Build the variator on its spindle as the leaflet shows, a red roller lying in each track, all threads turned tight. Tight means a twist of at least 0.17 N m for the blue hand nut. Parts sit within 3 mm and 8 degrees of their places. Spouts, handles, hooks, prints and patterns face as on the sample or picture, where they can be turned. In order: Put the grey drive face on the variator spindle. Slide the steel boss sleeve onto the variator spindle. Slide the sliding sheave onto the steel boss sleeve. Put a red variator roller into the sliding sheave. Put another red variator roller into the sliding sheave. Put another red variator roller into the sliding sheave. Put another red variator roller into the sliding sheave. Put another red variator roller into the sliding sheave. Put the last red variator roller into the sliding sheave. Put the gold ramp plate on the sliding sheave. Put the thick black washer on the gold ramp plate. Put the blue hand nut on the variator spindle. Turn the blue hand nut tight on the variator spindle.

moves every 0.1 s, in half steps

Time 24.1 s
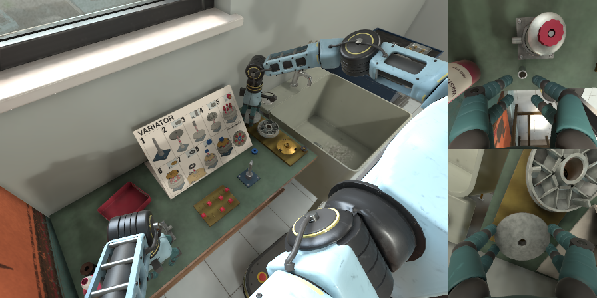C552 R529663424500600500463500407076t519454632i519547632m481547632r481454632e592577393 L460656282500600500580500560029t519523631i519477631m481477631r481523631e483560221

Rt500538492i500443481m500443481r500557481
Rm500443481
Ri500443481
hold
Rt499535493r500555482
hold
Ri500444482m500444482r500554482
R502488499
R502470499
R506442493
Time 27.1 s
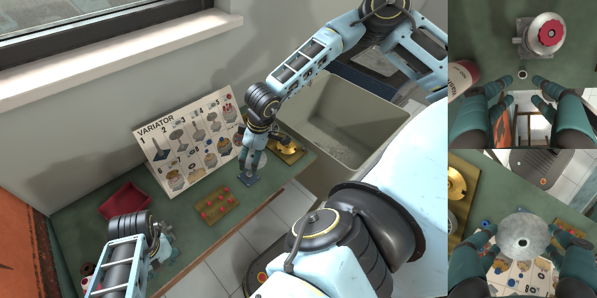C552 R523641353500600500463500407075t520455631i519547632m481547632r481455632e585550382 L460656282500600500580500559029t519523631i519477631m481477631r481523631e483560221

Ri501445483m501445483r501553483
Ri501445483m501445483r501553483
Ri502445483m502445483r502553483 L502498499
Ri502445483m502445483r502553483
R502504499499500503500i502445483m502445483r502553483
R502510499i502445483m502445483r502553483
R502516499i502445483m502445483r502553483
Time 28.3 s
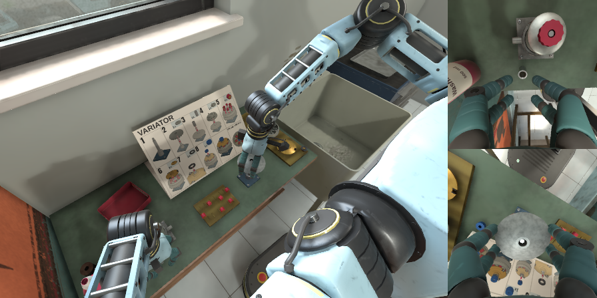C552 R523646353499600500463500407075t520455631i519547632m481547632r481455632e583552381 L460656282500600500580500560029t519523631i519477631m481477631r481523631e483560221

R502508499i502445483m502445483r502553483
Ri502445483m502445483r502553483
Ri502445483m502445483r502553483
Rt498535494i502445483m502445483r502553483
Ri502445483m502445483r502553483
Ri502445483m502445483r502553483
R502506499i502445482m502444482r502554482
R502522499t499536493i502444482m502444482r502554482
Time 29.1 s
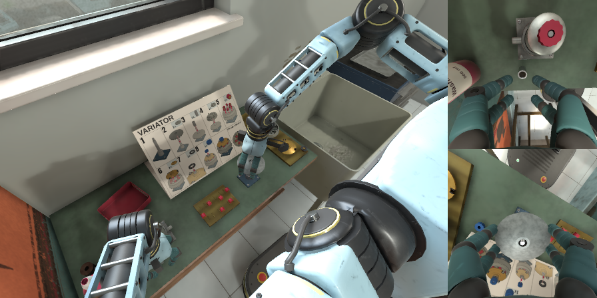C552 R523647353499600500463500407075t519455631i519547632m481547632r481455632e583553381 L460656282500600500580500560029t519523631i519477631m481477631r481523631e483560221

R502538499i502444482m502444482r502554482
R502544499i502444482m502444482r502554482
R502544499i502445482m502444482r502554482 L502506499
R502538499t499535493i502445482m502445482r502554482 L504520498502502499500
R502534499i502445483m502445483r502554483 L504530498
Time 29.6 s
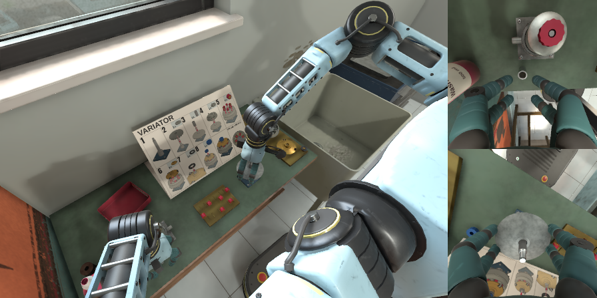C552 R523656353499600500463500407075t519455631i519547632m481547632r481455632e580558381 L460657282500600500580500559029t519523631i519477631m481477631r481523631e483561221

R502528499t499535494i502445483m502445483r502553483 L504532498
R502522499i502445483m502445483r502553483 L504528498500500500500
R502518499i502446483m502445483r502553483 L502522499
R502510499i503445483m503445483r503553483 L502516499
Ri503445483m503445483r503554483
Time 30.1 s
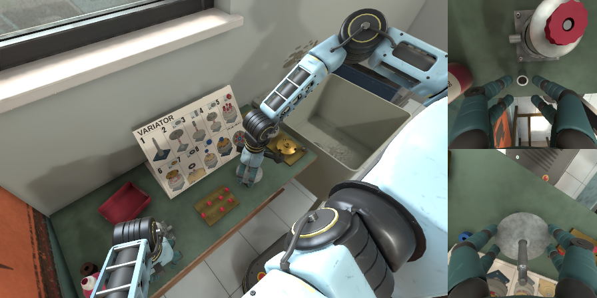C552 R523661353499600500463500407075t519455631i519546632m481547632r481455632e579561380 L460663282501600500581499559029t519523631i519477631m481477631r481523631e481564223

R502500499i503445483m503445483r503554483
Ri503445483m503445483r503554483
R502500499t499518499i502470497m502470497r502529497 Lt500495500i500505500m500505500r500495500
Rt500499500i500499500m500499500r500499500
Rt500498500i500502500m500502500r500498500 Lt500495500i500505500m500505500r500495500
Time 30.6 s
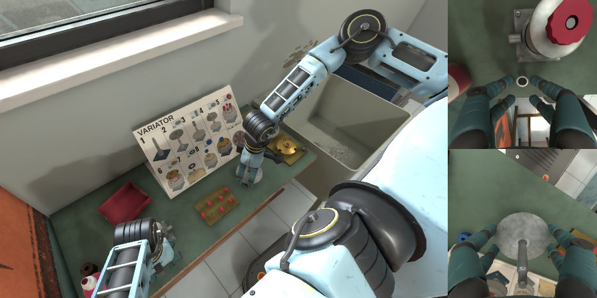C552 R523662353499600500463500407078t519453631i519548632m481548632r481453632e579561380 L460664282500600500581499559021t519519631i519481631m481481631r481519631e481564223

Rt500496500i500504500m500504500r500496500 Lt500495500i500505500m500505500r500495500
Rt500493500i500507500m500507500r500494500 Lt500495500i500505500m500505500r500495500
Rt499492500i500508500m500508500r500493500 Lt500497499i500506498m500506498r500494498
Rt499495500i500504500m500504500r500496500 Lt500487494i500521491m500521491r500479491
Rt500499500i500501499m500501499 Lt500477488i500534479m500533480r500467480
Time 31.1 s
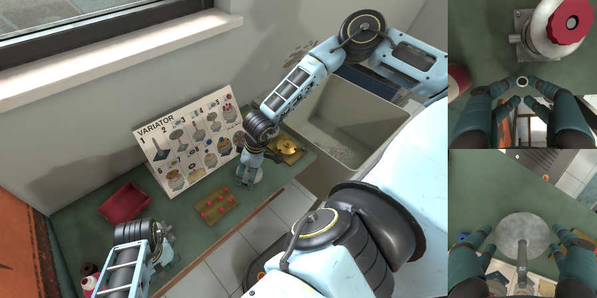C552 R523662353499600500463500407094t519445631i519555632m481555632r481446632e579561380 L460664282500600500581499559012t519514631i519485631m481490629r481510629e481564223

Rt500501500r500500499 Lt500475486i500536476m500531478r500469478
Lt500477488i500535478m500525483r500475483
Lt500478489i500534479m500524484r500476484
Lm500523485r500477485
Lt500479490i500533480
hold
R502496499 L502494499m500522486r500478486
R502480499 L502482499
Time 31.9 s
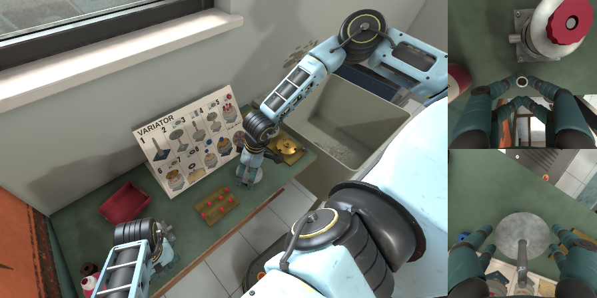C552 R523662353499600500463500407092t519446631i519554631m481554631r481446631e579561380 L460663282500600500581499559010t519513630i519486630m481495627r481505627e481564223

R502460499 L504462500
R504430500 L510436507t500480490i500532481
R504408500t500501500i500499500m500499500 L520414515
R507402506 L535406534
R511410515500498500500 L554410550
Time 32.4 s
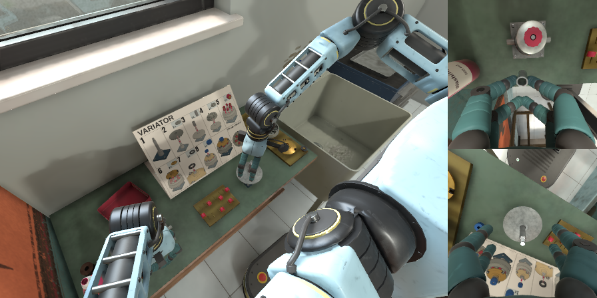C552 R523646354498600500463500407091t519446631i519554631m481554631r481446631e583553381 L463649285500600501581500559010t519513630i519486630m481495627r481505627e484558220

R523434545500496500500 L568426568
R534460575499496498500 L580444580
R547484602499494498500 L586462588
R553500616499492498500 L590472591
R557508624500492500500 L590480591
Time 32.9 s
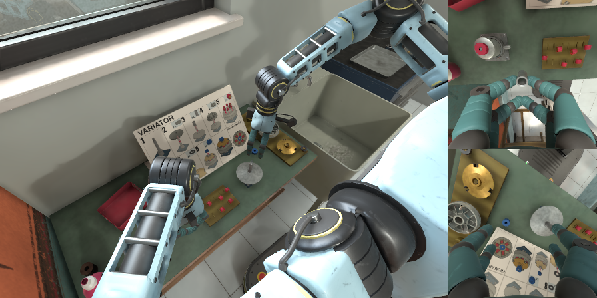C552 R531640371499600499467499406091t519446631i519554631m481554631r481446631e595549389 L480639302500600500581500559010t519513630i519486630m481495627r481505627e478567225

R557510626502492499500 L592482590
R557510624502492499500 L593482592e457626612
R558514621501492497500 L593482592
R554522614501492497500 L591482593
R549532603502494499500e547542527 L593482592e492578651
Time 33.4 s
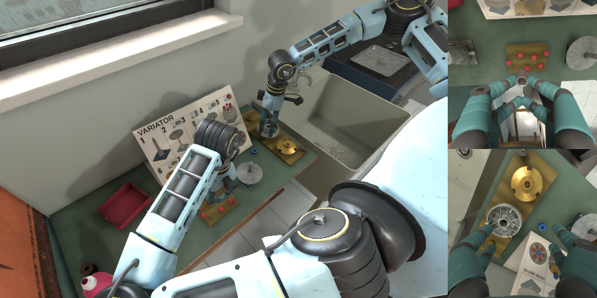C552 R542643397500600499472499404091t519446631i519554631m481554631r481446631e610553397 L498636321500600500581500559010t519513630i519486630m481495627r481505627e470592248

R535540572502496499500e530544522 L593482592e496540651
R521542541 L594482591e498502650
R509530516500498500500 L593484592e503474646
L591488588e510458638
L584494583e521462622
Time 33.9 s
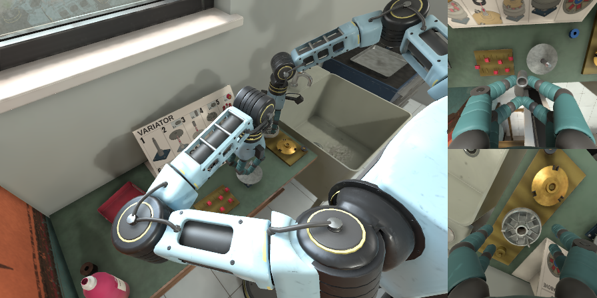C552 R545650404500600499474499403091t519446631i519554631m481554631r481446631e614560400 L517633341500600500581500559010t519513630i519486630m481495627r481505627e470594280

L573502572e525474598
L552514551
L533522529
L514518511
L505510502
